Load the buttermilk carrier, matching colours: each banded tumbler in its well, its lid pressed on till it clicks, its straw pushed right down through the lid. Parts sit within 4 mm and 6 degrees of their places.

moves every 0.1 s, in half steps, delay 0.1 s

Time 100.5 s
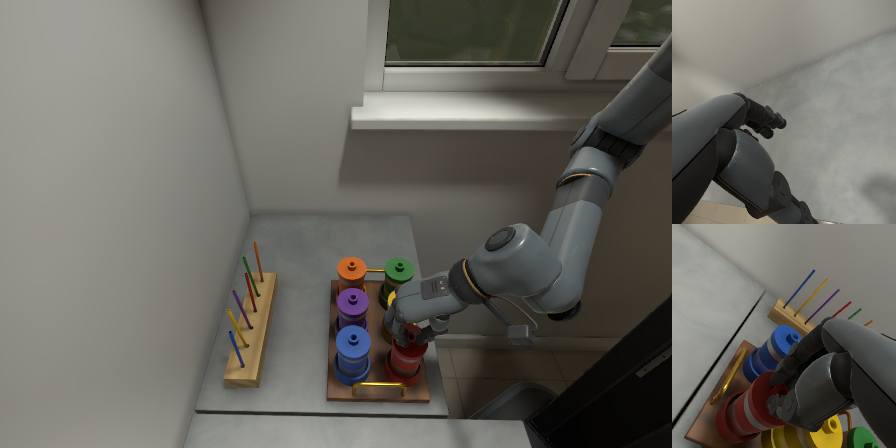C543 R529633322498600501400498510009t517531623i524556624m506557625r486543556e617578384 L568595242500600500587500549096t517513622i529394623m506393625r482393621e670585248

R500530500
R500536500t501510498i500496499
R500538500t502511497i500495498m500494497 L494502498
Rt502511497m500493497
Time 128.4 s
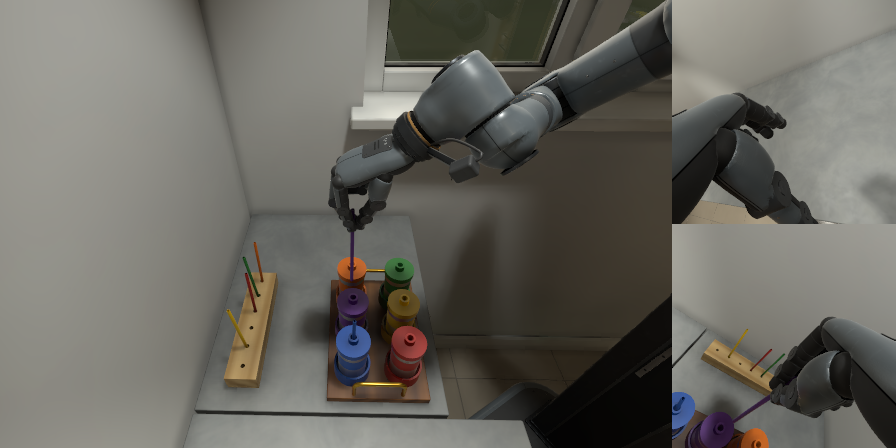C543 R505586343494600501401494510000t517541624i524551625m506551625r487540563e596566400 L568595242501600500587500549096t517513622i529394623m506393625r482393621e670585248

R501508496
R502518494
R504524493
R504524495
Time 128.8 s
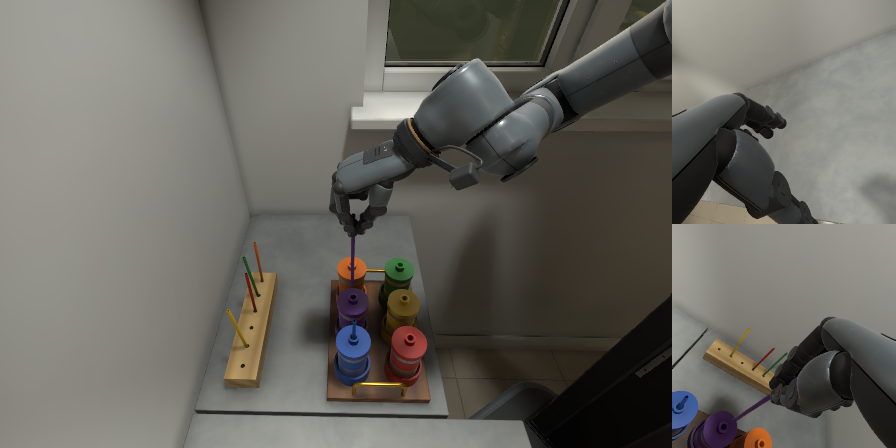C543 R506589342494600501401494510000t517541624i524551625m506551625r487540563e596567400 L568595242500600500587500549096t517513622i529394623m506393625r482393621e670585248

R503526497
R501528498
R501528498
R501526498
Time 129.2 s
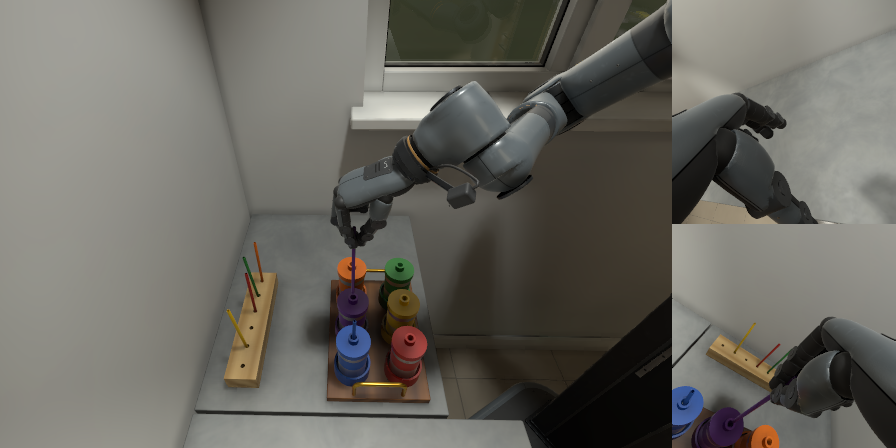C543 R506595342494600501401494510000t517541624i524551625m506551625r487540563e598568399 L568595242500600500587500549096t517513622i529394623m506393625r482393621e670585248

R500524500
R500522500
R500522500
R500520500
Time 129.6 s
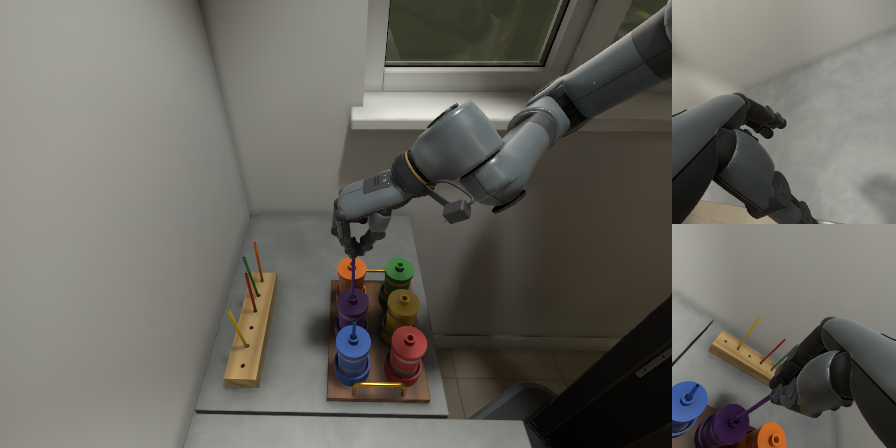C543 R506600342494600501401494510000t517541624i524551625m506551625r487540563e600569399 L568595242500600500587500549096t517513622i529394623m506393625r482393621e670585248

R502512501
hold
hold
hold
R501518498
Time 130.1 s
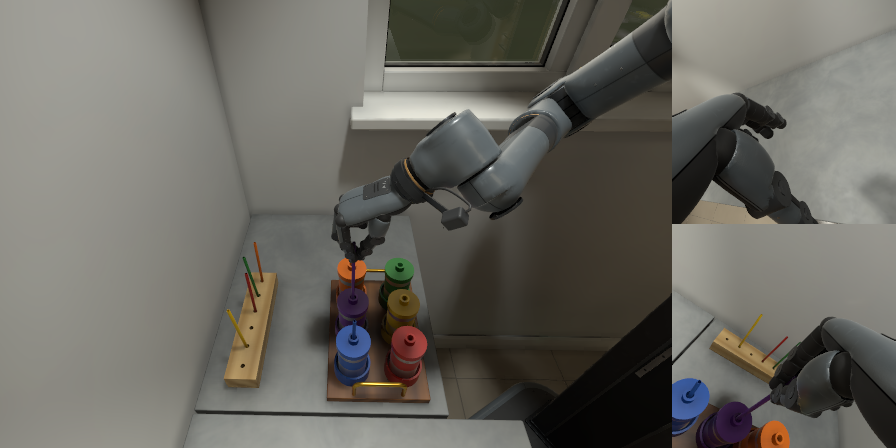C543 R506602342494600501401494510000t517541624i524551625m506551625r487540563e600569399 L568595242500600500587500549096t517513622i529394623m506393625r482393621e670585248

R503542500e510502500
R503566503e515504497
R505580504e519508492
R506582502e519510490
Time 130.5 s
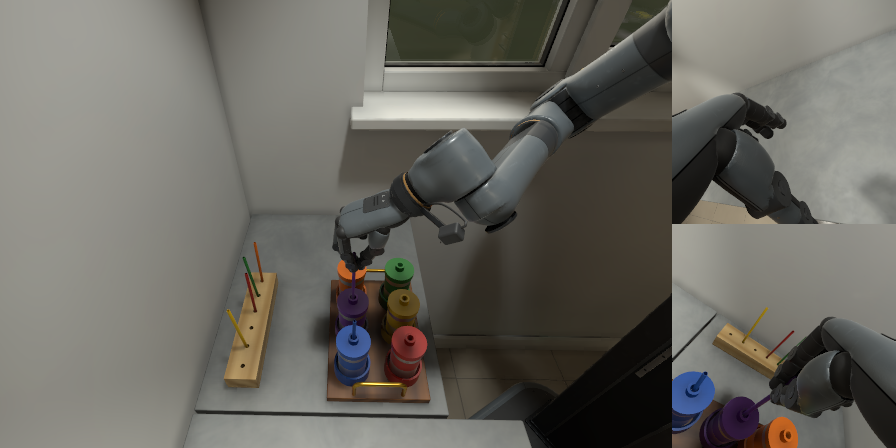C543 R507610342494600501401494510000t517541624i524551625m506551625r487540563e602569398 L568595242500600500587500549096t517513622i529394623m506393625r482393621e670585248

R506574499e514510489
R504554501e509508492
R503534500e505506494
Re503502497
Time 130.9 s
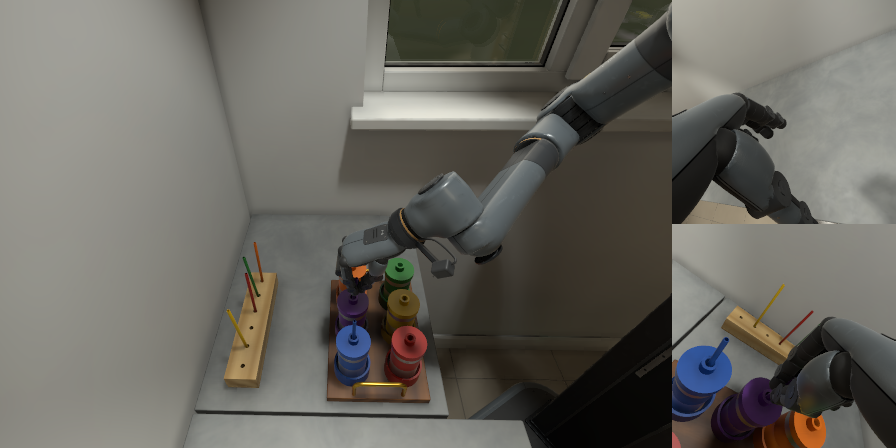C543 R508626342494600501401494510000t517541624i524551625m506551625r487540563e605572396 L568595242501600500587500549096t517513622i529394623m506393625r482393621e670585248

R500504500
hold
R500500500
hold
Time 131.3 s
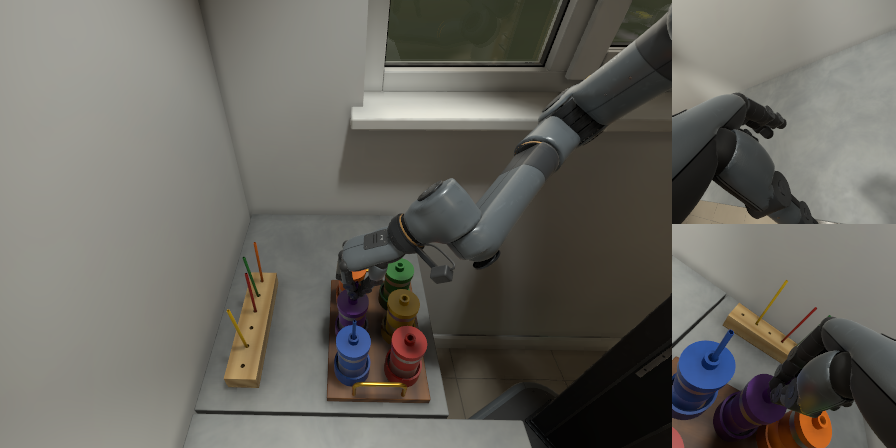C543 R508628342494600501401494510000t517542624i524551625m506551624r487540563e605572396 L568595242500600500587500549096t517513622i529394623m506393625r482393621e670585248

Rt500498499i500503500m500503500r500500501
R500502500t500491500i501509500m500511500r500500502
Rt500486500i501516501m500513500r500500503
R500504500t500487501i501513501m500514501r500500503
Ri501512500m500511501
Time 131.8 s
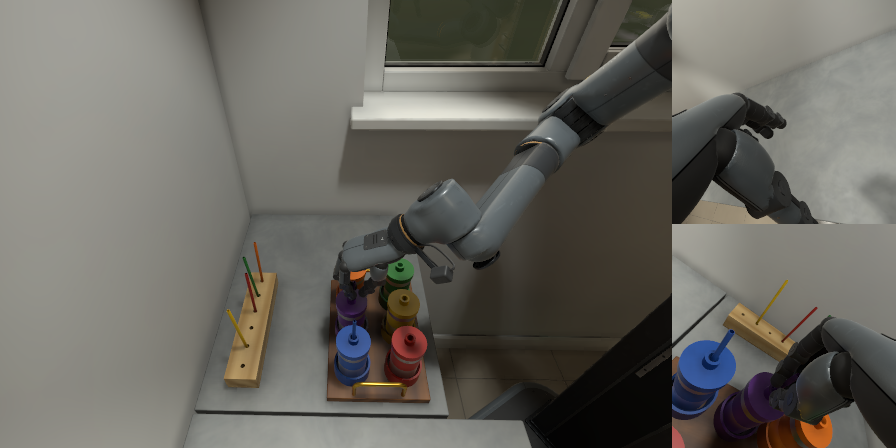C543 R508628342494600501401494510007t517535624i525559625m506559624r487540565e605572396 L568595242500600500587500549096t517513622i529394623m506393625r482393621e671585248

R500500500t500496500i501507499m500508500
R500484500i500502500m500502500
R500466500i500498500m500499500
R500452500m500497500
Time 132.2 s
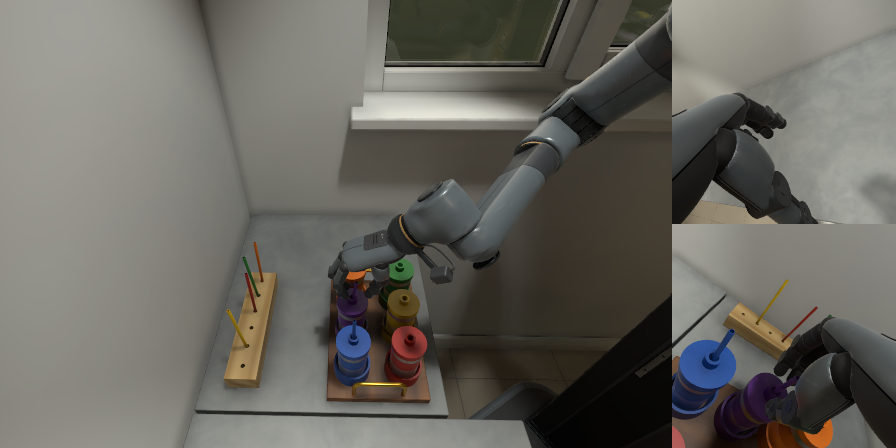C543 R508627342494600501401494510026t517527624i526570624m506570624r487540567e605572396 L568595242501600500587500549096t517513622i529394623m506393625r482393621e670585248

R500448503
R493454512500502500500
R484462523
R467462540502504501500e482482519
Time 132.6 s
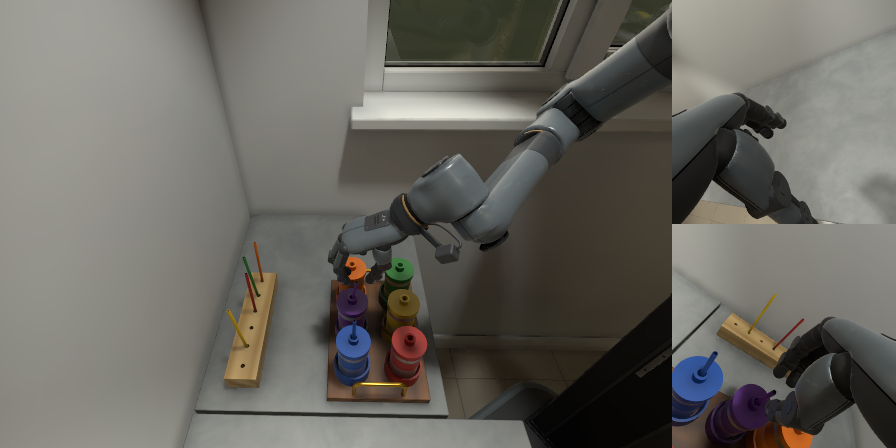C543 R507617343494600501401494511024t517527624i525567625m506567624r487540567e605570398 L568595242500600500587500549096t517513622i529394623m506393625r482393621e670585248

R452462556500506500500e474480520
R432476561500508500500e461486510
R419496558500510500500e451494496
R410512550500510500500e445498486
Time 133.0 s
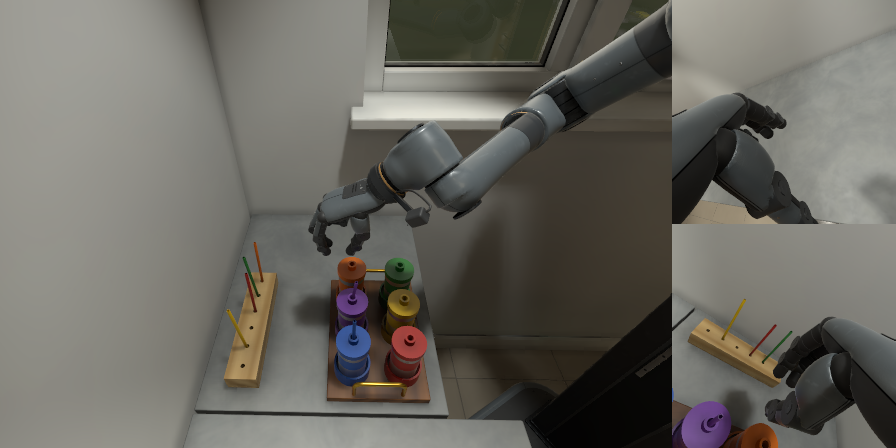C543 R497610354494600501401494515024t517527624i525567625m506567624r487540567e599567401 L568595242500600500587500549096t517513622i529394623m506393625r482393621e670585248

R408524544502510501500e441500478
R407530541502510501500
R410532538502510501500
R412530532499508502500
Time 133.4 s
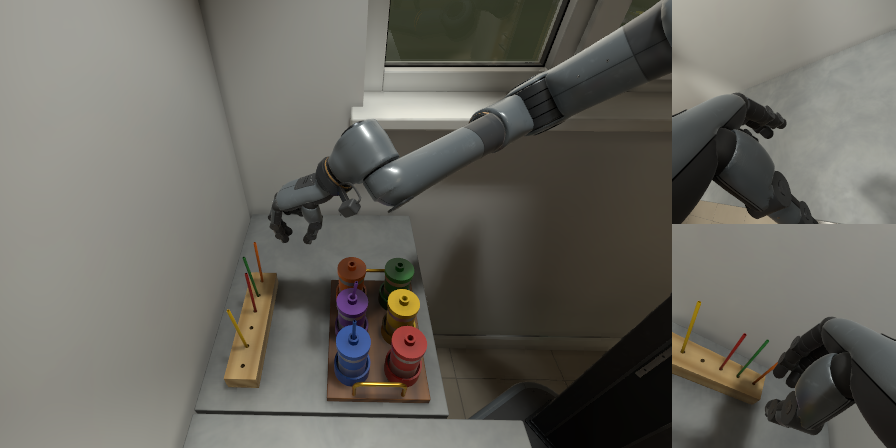C543 R477615364495600502403494522024t517527624i525567625m506567624r487540567e586566396 L568595242500600500587500549096t517513622i529394623m506393625r482393621e670585248

R419530524499506502500
R438524516502504501500
R458516510
R482510503
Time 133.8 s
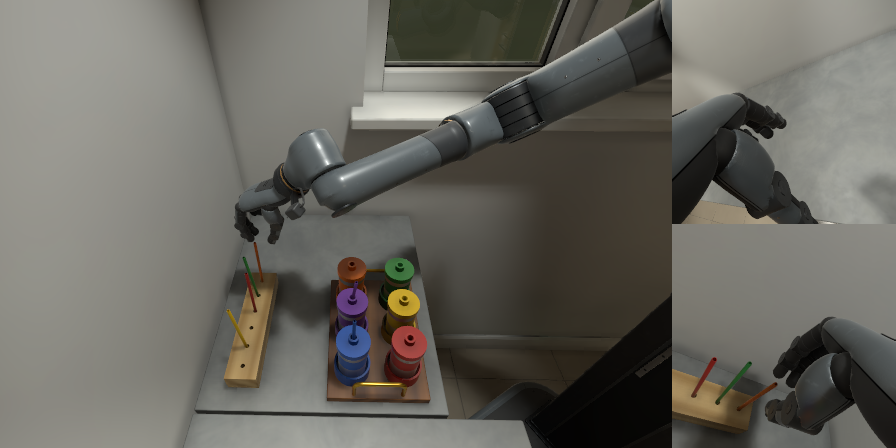C543 R460620370495600502404494527024t517527624i525567625m506567624r487540567e573565388 L568595242500600500587500549096t517513622i529394623m506393625r482393621e670585248

hold
R502500501
R500498500
R498502499500502500500t500503500i500497500m500497500
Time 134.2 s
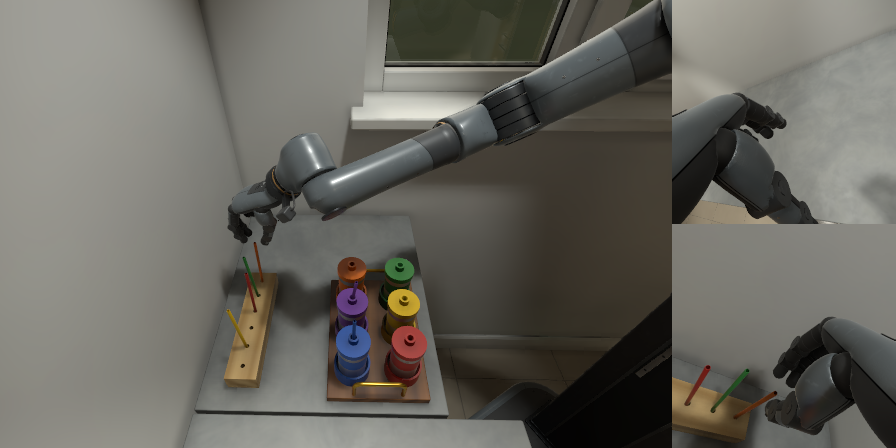C543 R458622370494600503404494527024t517527624i525567625m506567624r487540567e571565386 L568595242500600500587500549096t517513622i529394623m506393625r482393621e670585248

R500514497499502502500t500505500i500495500m500495500
R503526497
R501534498t500505500i500495500m500495500
R499538502502500501500t500505500i500495500m500495500
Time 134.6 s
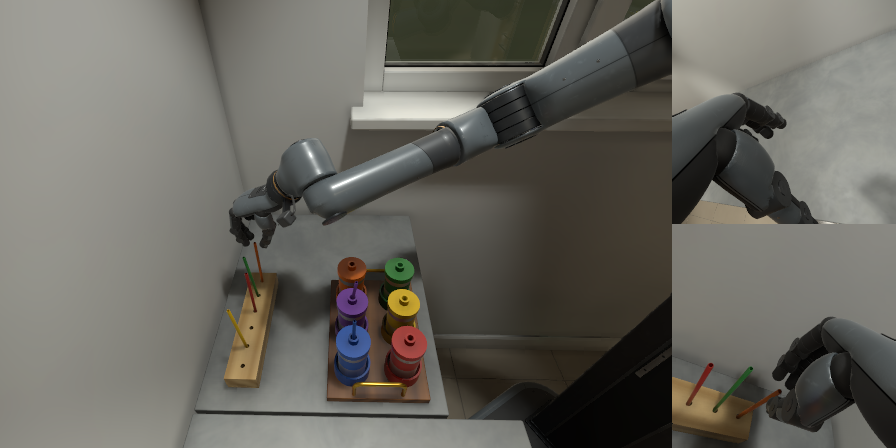C543 R458625370494600502404493528016t517530624i525563625m506563625r487540567e571566385 L568595242501600500587500549096t517513622i529394623m506393625r482393621e670585248

R497538503t500505500i500495500m500495500
R497530503t500505500i499495500m500495500
R499516502t500505500i499495500m500495500
Rt500505500i499494500m500495500
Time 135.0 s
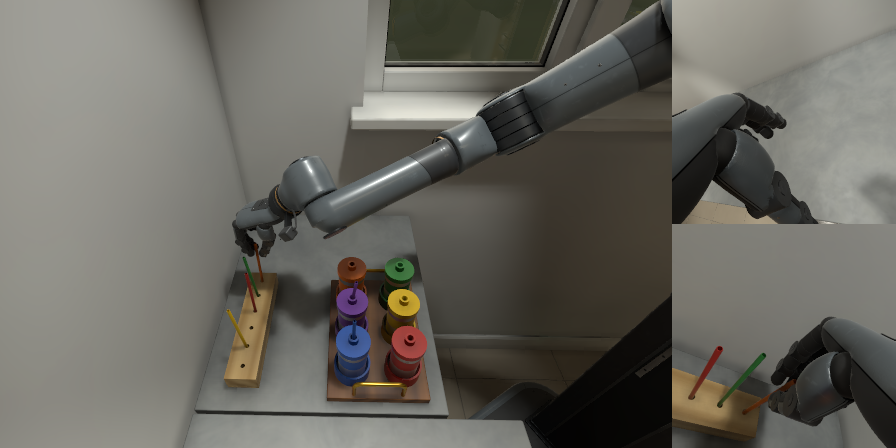C543 R457632371493600503404493528005t517536624i524558625m506557625r487540567e570567382 L568595242500600500587500549096t517513622i529394623m506393625r482393621e670585248

Rt500505500m500495500
Rt500503499i500498499m500498499r500500499
Ri500499499r500500498
Rt500504499i500497499m500498499r500500497
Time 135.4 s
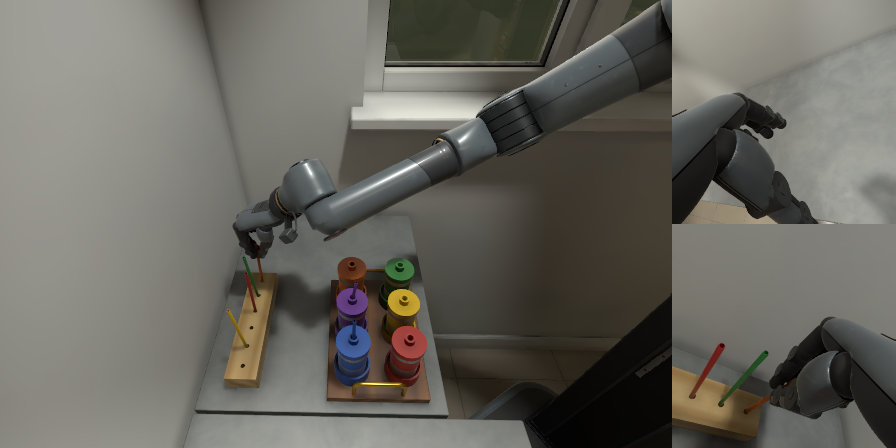C543 R457633371493600503404493528000t517540624i524553625m506553625r487540567e570568382 L568595242500600500587500549096t517513622i529394623m506393625r482393621e670585248

hold
hold
R495486503
R491470508
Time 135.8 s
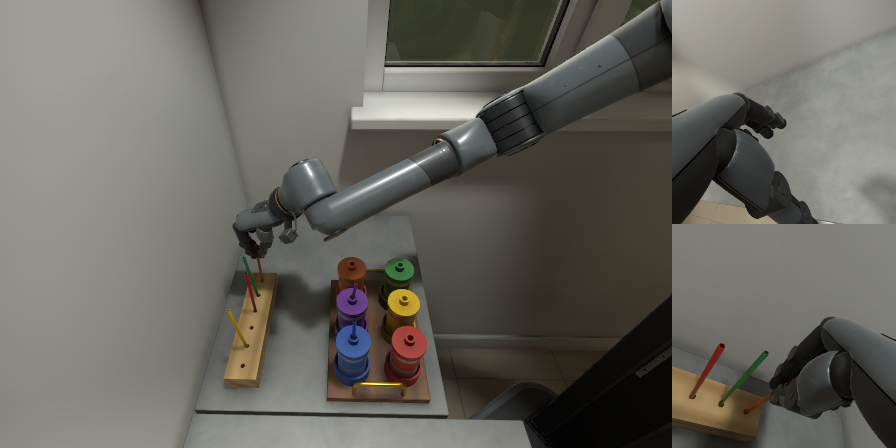C543 R457633371493600503404493528000t517541624i524552625m506553625r487540564e570568382 L568595242501600500587500549096t517513622i529394623m506393625r482393621e670585248

R491454508
R496450505e499486523
R508452499e507488526
R524454496500502500500
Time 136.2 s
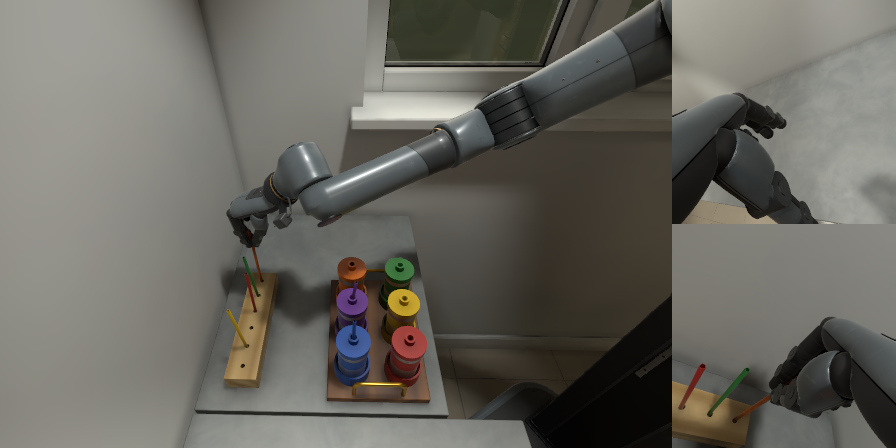C543 R456624372493600503404492528000t517541624i524551624m506553625r487540564e570565385 L568595242501600500587500549096t517513622i529394623m506393625r482393621e670585248

R546452491500506500500
R566444489500506500500
R578440486498508499500
R584438486500508497500
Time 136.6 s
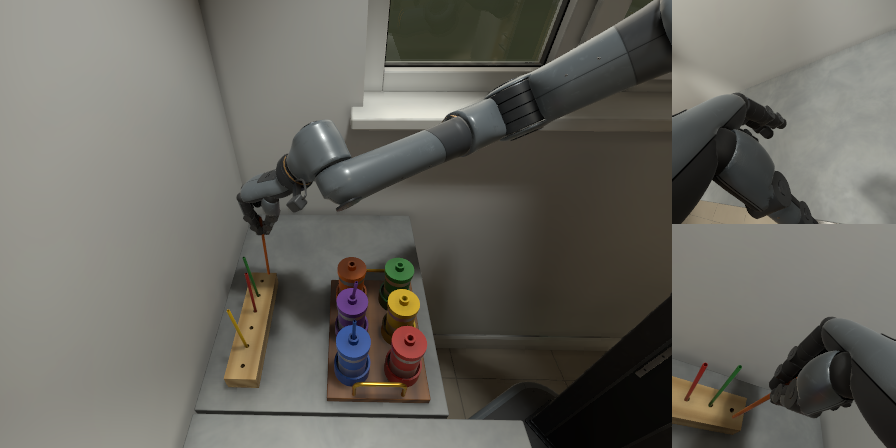C543 R465614370493600503405492531000t517541624i524551624m506553625r487540564e577565392 L568595242501600500587500549096t517513622i529394623m506393625r482393621e670585248

R588442484500510497500
R588444484501510498500
R588444484501510498500e548498524
R586446483500510497500e545496521
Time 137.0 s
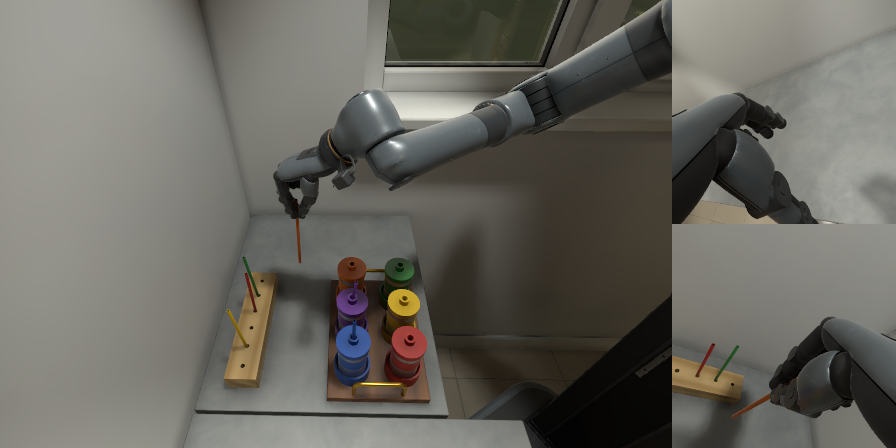C543 R483601367493600503407492537000t517541624i524551624m506553625r487540564e589566398 L568595242501600500587500549096t517513622i529394623m506393625r482393621e670585248

R575452487498508499500
R563462489500506497500
R545472493
R531480494501502498500
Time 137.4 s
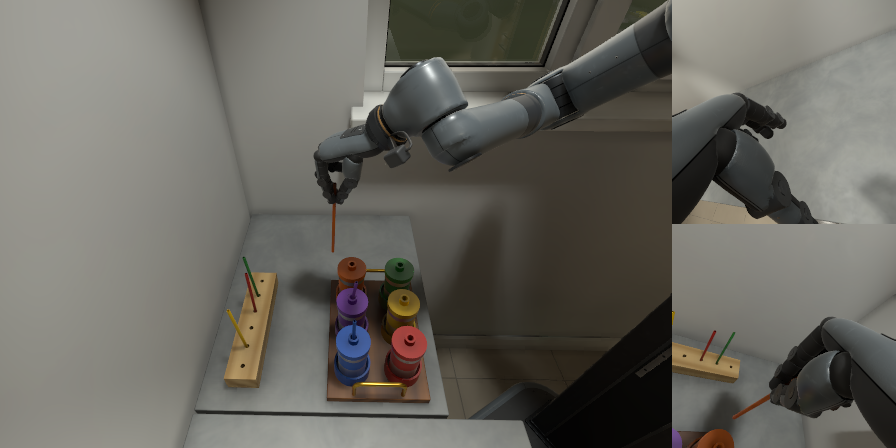C543 R500590364494600503410493543000t517541624i524551624m506553625r487540564e598566402 L568595242500600500587500549096t517513622i529394623m506393625r482393621e670585248

R518488497
R513492497
R508496499
R506498499
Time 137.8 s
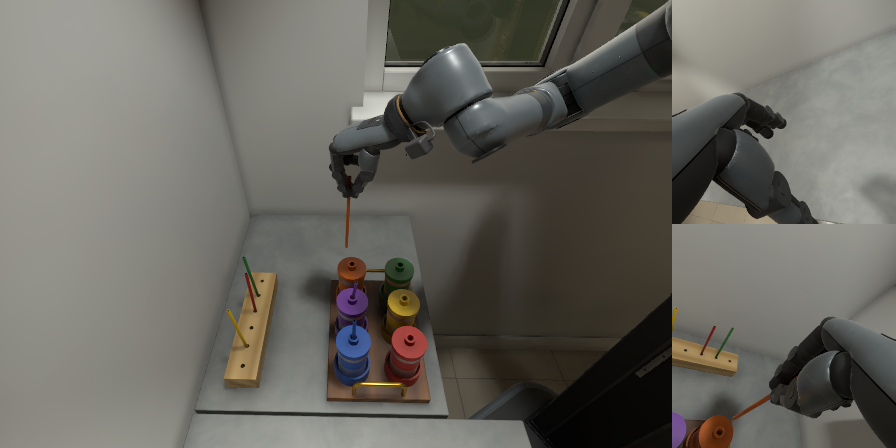C543 R505587363494600504410493543000t517541624i524551624m506553625r487540564e600566402 L568595242501600500587500549096t517513622i529394623m506393625r482393621e671585248

R504498498
hold
hold
hold
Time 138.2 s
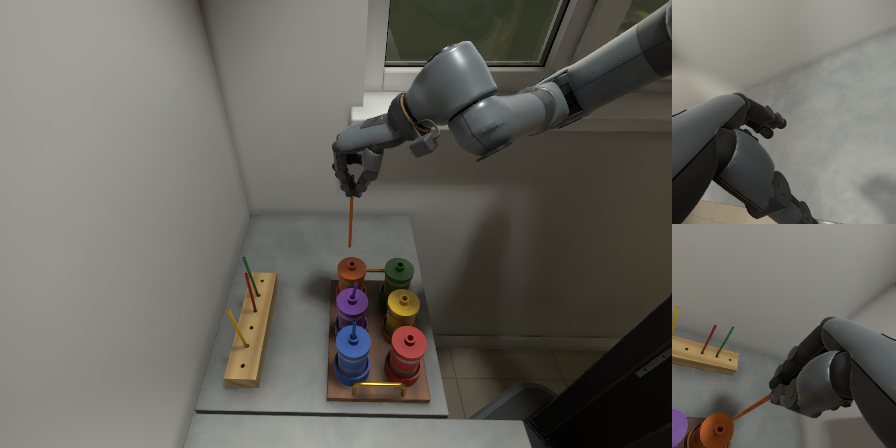C543 R506586363494600504410493543000t517541624i524551624m506553625r487540564e601566402 L568595242500600500587500549096t517513622i529394623m506393625r482393621e671585248

R504508498
R507518495
R508522494
R505522494
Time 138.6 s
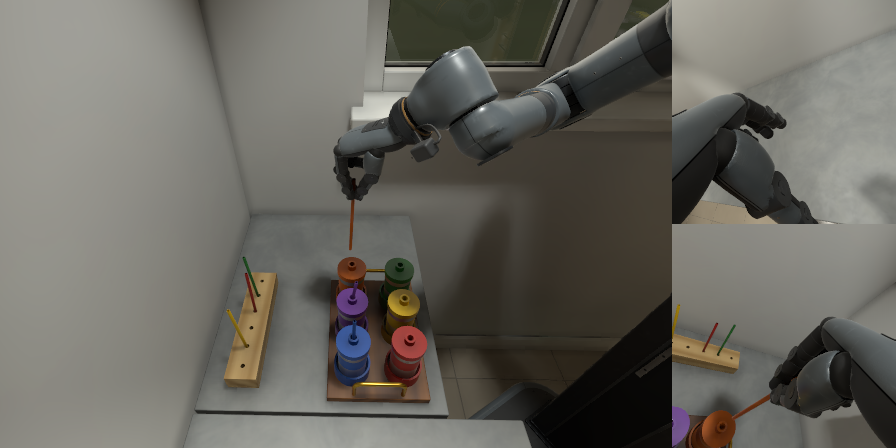C543 R506588363495600504410494543000t517541624i524551624m506553625r487540564e602566402 L568595242501600500587500549096t517513622i529394623m506393625r482393621e671585248

R504526495
R501528498
R501528498
R502528501e506500502
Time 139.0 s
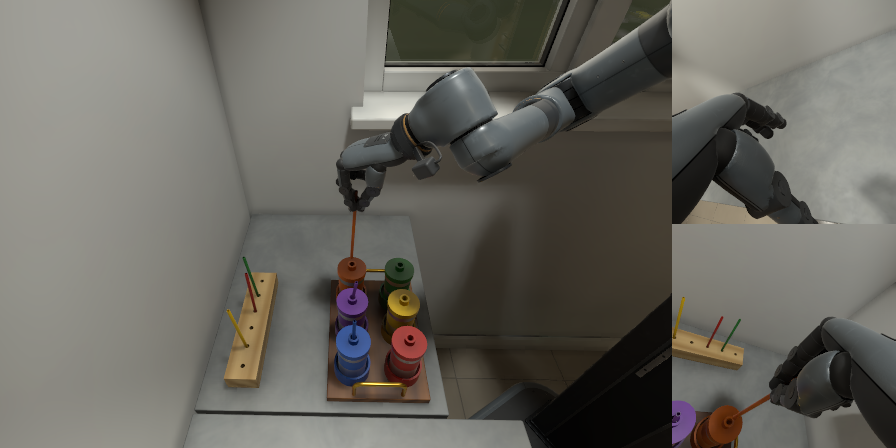C543 R507594362494600504410493543000t517541624i524551624m506553625r487540564e604567401 L568595242500600500587500549096t517513622i529394623m506393625r482393621e671585248

R500526500e505498504
R500522500
R500522500
R500520500
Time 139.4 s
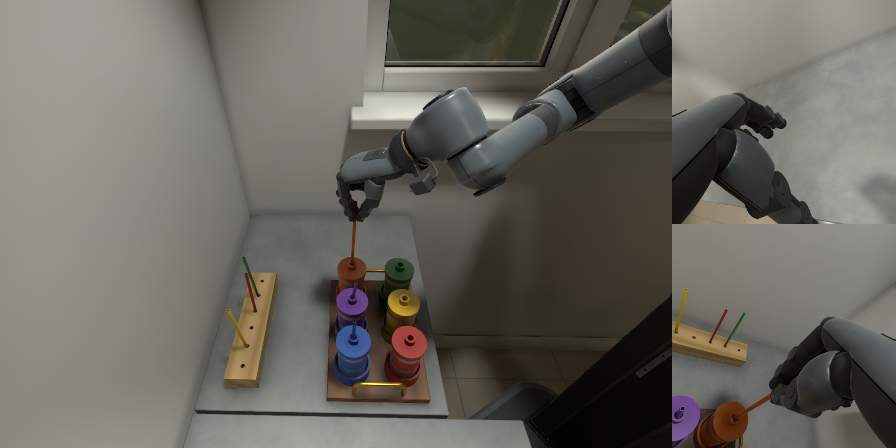C543 R507599362494600504410493543000t517541624i524551624m506553625r487540564e605567402 L568595242500600500587500549096t517513622i529394623m506393625r482393621e670585248

R500510500
hold
hold
R500520500
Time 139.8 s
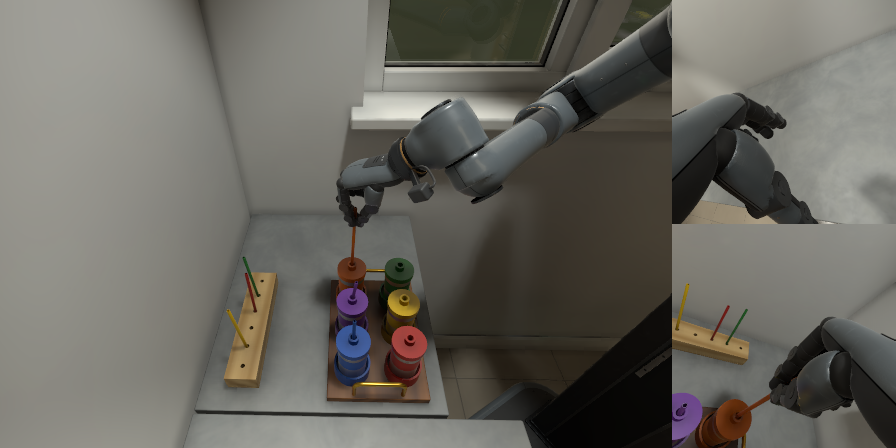C543 R507602362494600504410493543000t517541624i524551624m506553625r487540564e606567401 L568595242500600500587500549096t517513622i529394623m506393625r482393621e670585248

R500542500
R500566500
R500580503e512508492
R502584501e509508492
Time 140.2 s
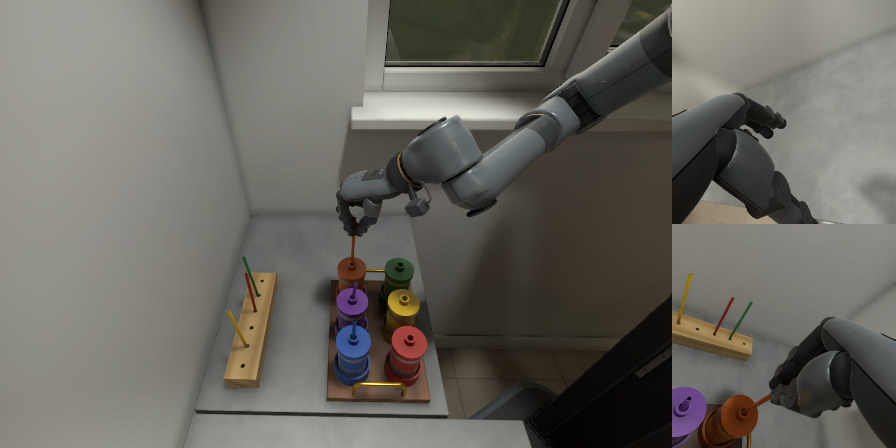C543 R507610362495600504410493543000t517541624i524551624m506553625r487540564e607569400 L568595242500600500587500549096t517513622i529394623m506393625r482393621e670585248

R502574501e506508489
R500554500e503508490
R500532500e502506494
R500514500e501502498
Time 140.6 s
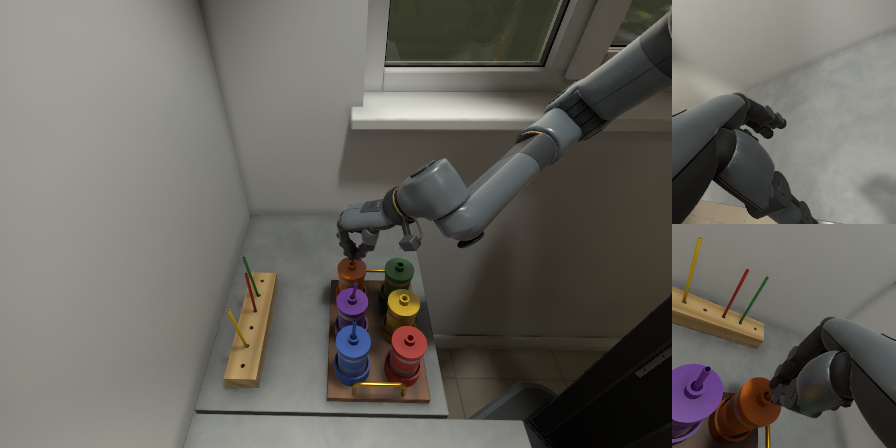C543 R507626362495600504410493543000t517541624i524551624m506553625r487540564e608570398 L568595242500600500587500549096t517513622i529394623m506393625r482393621e670585248

R501504498
hold
hold
Rr500501499
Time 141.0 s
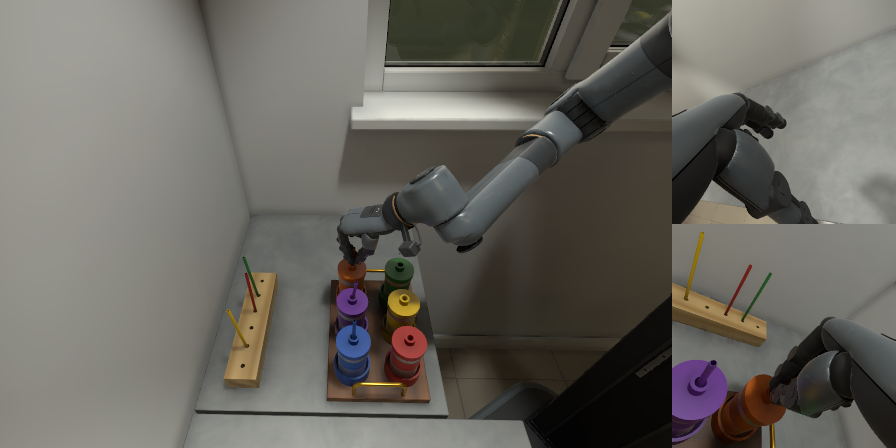C543 R507628362494600504410493543000t516541624i524551624m506552625r487540564e609571398 L568595242500600500587500549096t517513622i529394623m506393625r482393621e670585248

Rt500500499i500502500m500501499r500501500
Rt500494500i501508501m500506500r500500502
Rt500490500i501509500m500510500r500499503
Ri501511500m500509500r500499503
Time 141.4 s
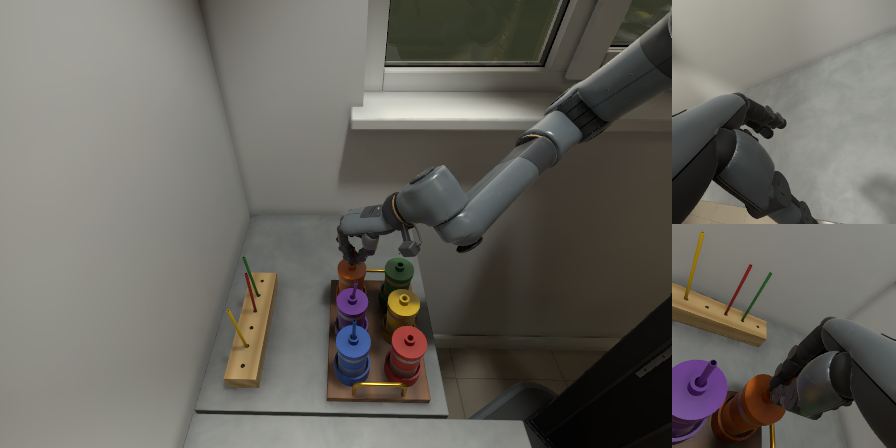C543 R507628362494600504410493543000t516540623i524553624m506554624r487541564e609571398 L568595242500600500587500549096t517513622i529394623m506393625r482393621e670585248

Ri501509500m500507500
Ri501507500m500505500
hold
Ri500499500m500500501
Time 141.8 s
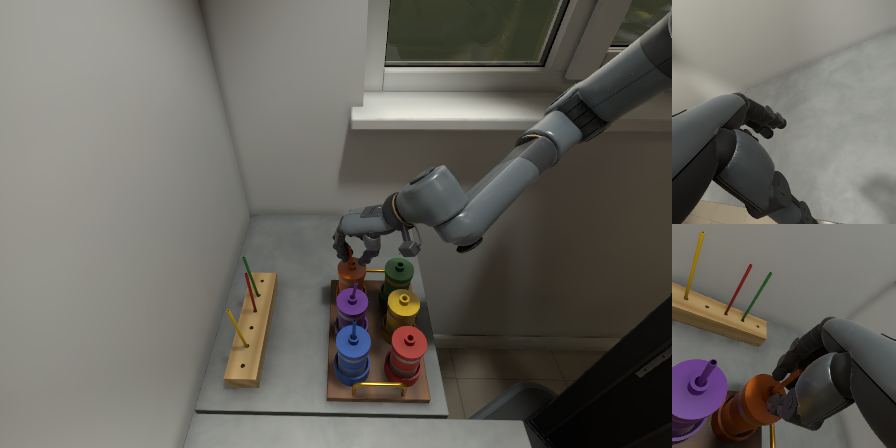C543 R507628362494600504410493543016t516532624i525564624m506564624r487540567e609571398 L568595242500600500587500549096t517513622i529394623m506393625r482393621e670585248

R497500500m500498500
R494500501i500497500
R494500501
Rm500499500
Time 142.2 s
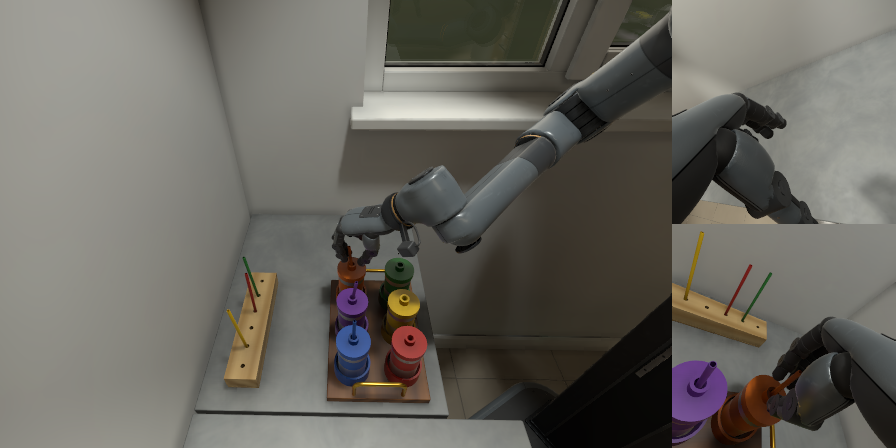C543 R507628362494600504410493543016t516531624i525564624m506563625r487540567e608571397 L568595242500600500587500549096t517513622i529394623m506393625r482393621e670585248

hold
hold
Rt500505500i500496500m500495500
hold
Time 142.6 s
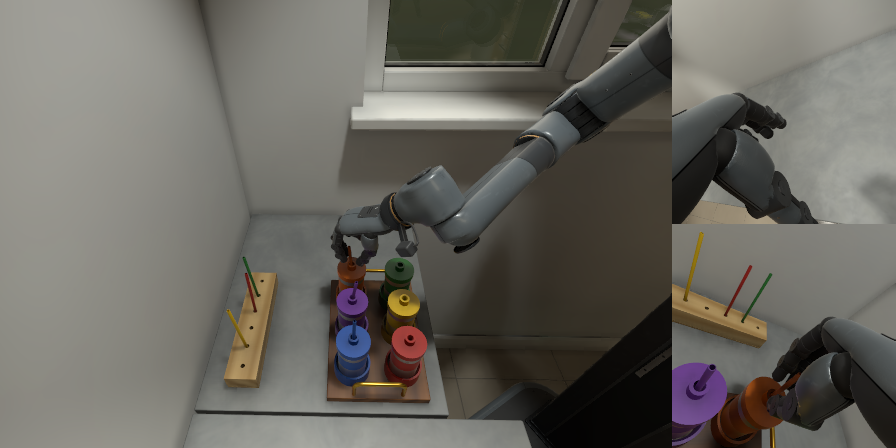C543 R506628362494600504410493543015t516531624i525563624m506563625r487540567e608571397 L568595242500600500587500549096t517513622i529394623m506393625r482393621e670585248

Rt500505500i500496500m500495500
Rt500505500i500496500m500495500
Rt500505500i500496500m500495500
Rt500505500i500495500m500494500
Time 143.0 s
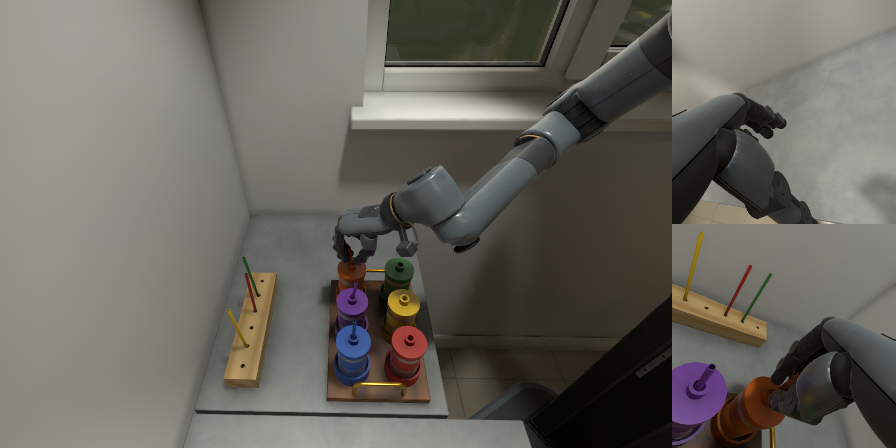C543 R506628362494600504410493543005t516537624i525558625m506557625r487540567e608571397 L568595242500600500587500549096t517513622i529394623m506393625r482393621e670585248

Rt500504500i500495500
Rt500502499i500499500m500499499
Rt501503499m500499499r500500499
Rt501504499i500498499m500497499r500501498
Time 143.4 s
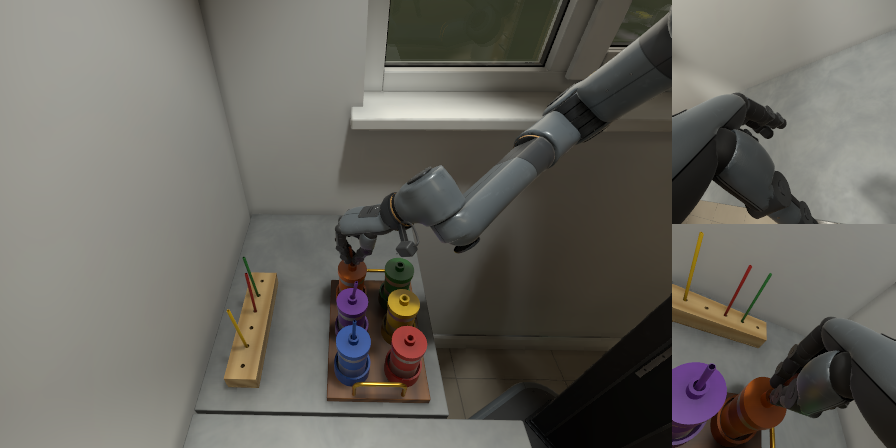C543 R506628362494600504410493543000t516541624i524554625m506553625r487540567e608571397 L568595242500600500587500549096t517513622i529394623m506393625r482393621e670585248

hold
Rt500502500i500499500m500499500r500500498
Rt500495500i500505500m500507500r500499500
R500502500t500488500i501512501m500513501r500500502
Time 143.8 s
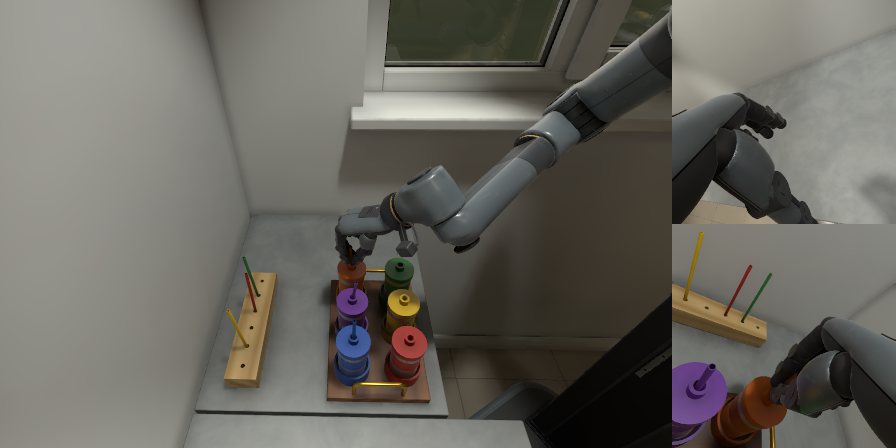C543 R506628362494600504410493543000t517541624i524555625m506551625r487541565e608571397 L568595242500600500587500549096t517513622i529394623m506393625r482393621e670585248

Rt500485499m500513500
R500502500t500489500i501509500m500511500
R500502500i500503499
R500492500m500503500
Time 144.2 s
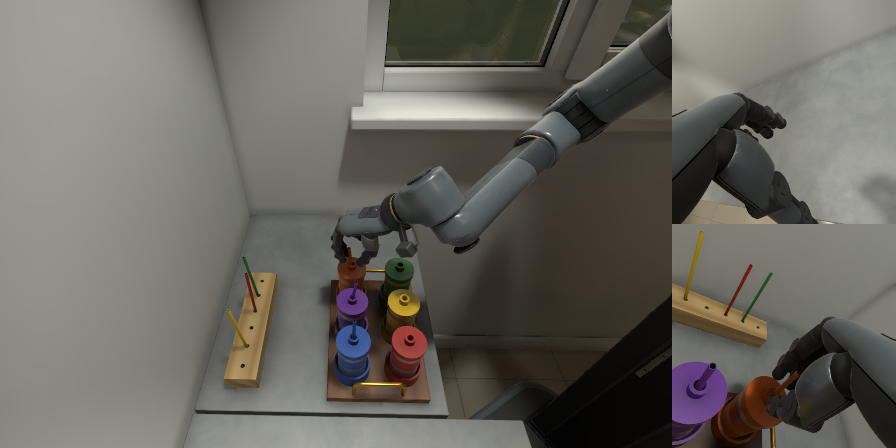C543 R506629362494600504410493543020t517529623i525566626m506565625r487541567e608571397 L568595242500600500587500549096t517513622i529394623m506393625r482393621e670585248

R500474500
R500452500
R498432499500498500500
R484428497500494500500e482486516
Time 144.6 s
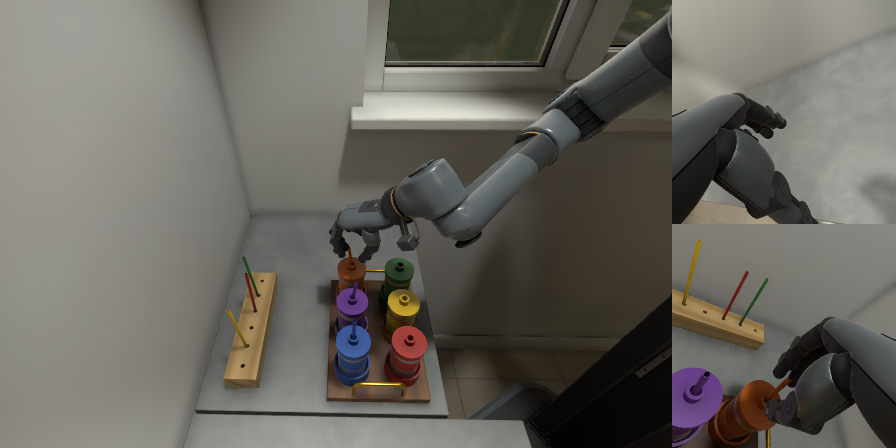C543 R506623362494600504410493543024t517527624i525567625m506567625r487541567e608570398 L568595242501600500587500549096t517513622i529394623m506393625r482393621e670585248

R464442497500488500500e465484515
R438464494500482500500e447488505
R414486489500476500500e432490498
R400504490500472500500e424488492
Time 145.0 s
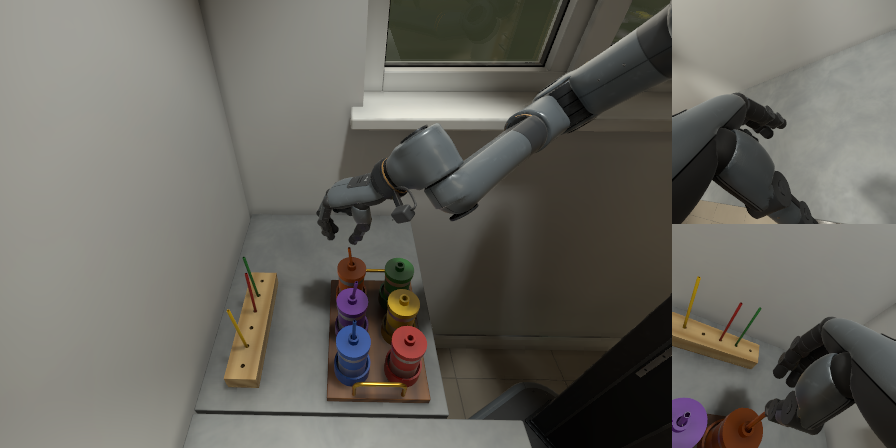C543 R499611361494600503407493536024t517527624i525567625m506567625r487541567e601567401 L568595242500600500587500549096t517513622i529394623m506393625r482393621e670585248

R397516493500470500500e424484489
R399524498500468500500
R399528503499468502500
R404530507499472502500
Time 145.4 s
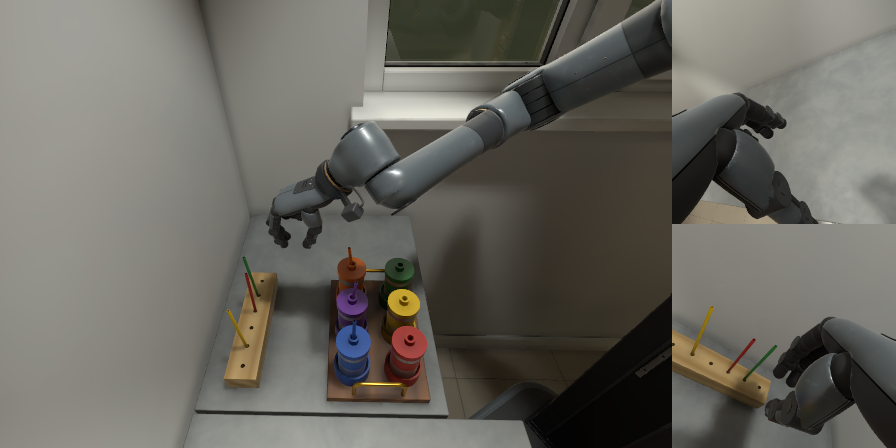C543 R477614360494600502401494514024t517527624i525567625m506568625r487541567e584564398 L568595242500600500587500549096t517513622i529394623m506393625r482393621e670585248

R408530508499476502500
R424526505499482502500
R446520503499488502500
R470512502
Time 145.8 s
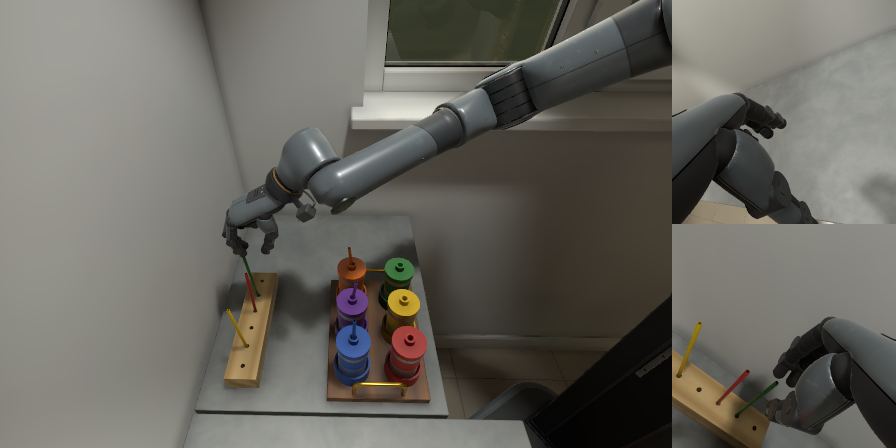C543 R458620361494600500400494496024t517527624i525567625m506568625r487541567e569560391 L568595242500600500587500549096t517513622i529394623m506393625r482393621e670585248

R490504500502498501500
R500500500
hold
hold
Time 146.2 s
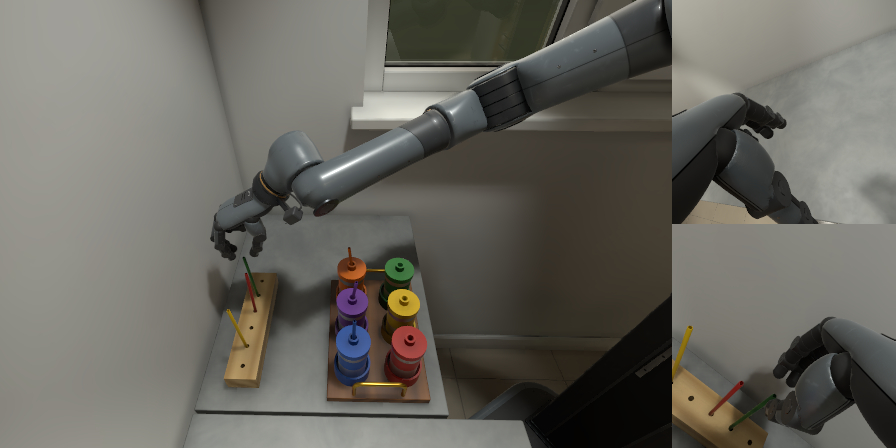C543 R454621361494600500400494493024t517527624i525567625m506567625r487541567e566560388 L568595242500600500587500549096t517513622i529394623m506393625r482393621e670585248

R500514500499498502500t500506500i500495500m500495500
R500528503
R502538504t500506500i500495500m500495500
R503540503t500505500i500495500m500495500
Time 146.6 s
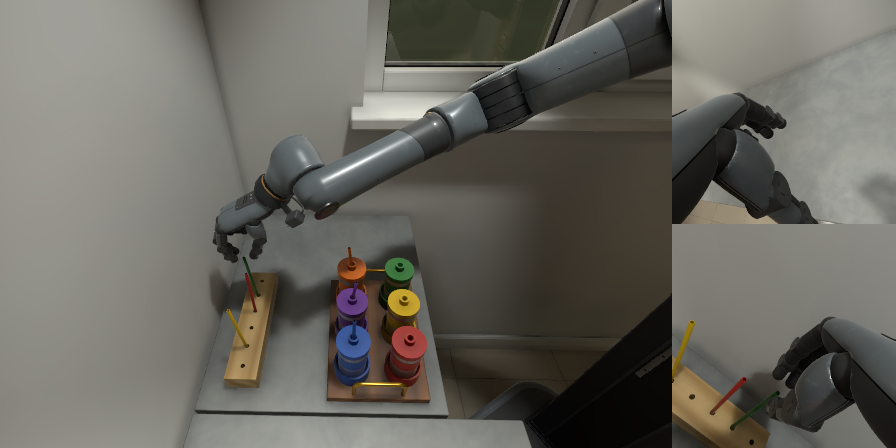C543 R454624361493600500401493492017t517530624i525564625m506564625r487541567e566560388 L568595242501600500587500549096t517513622i529394623m506393625r482393621e670585248

R502536501t500505500i500495500m500495500
R503530500t500505500i500495500m500495500
R502516501t500505500i499495500m500494500
Rt500505500i499495500m500495500
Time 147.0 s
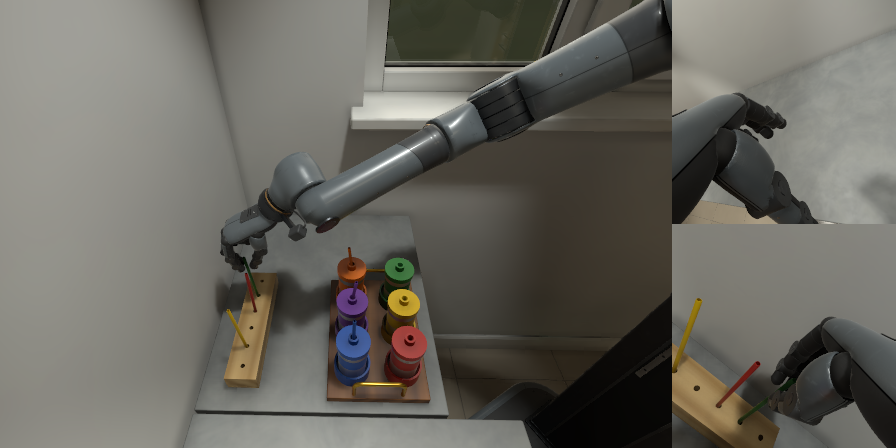C543 R454632362493600500401493493005t517536624i524558625m506558625r487541567e566562384 L568595242500600500587500549096t517513622i529394623m506393625r482393621e670585248

Rt500505500i499494500m500494500
Rt500504499i500498499m500498499r500500499
Rr500500498
Rt500505499i500497499m500498499r500500497
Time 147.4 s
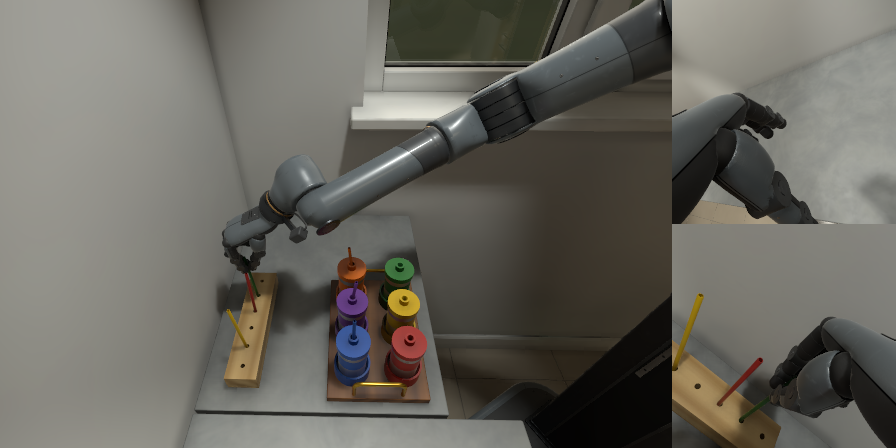C543 R454633362493600500401493493000t517540624i524553625m506553625r487541567e566563384 L568595242500600500587500549096t517513622i529394623m506393625r482393621e670585248

R500498500
R504486501
R509470505r500500499
R507454504
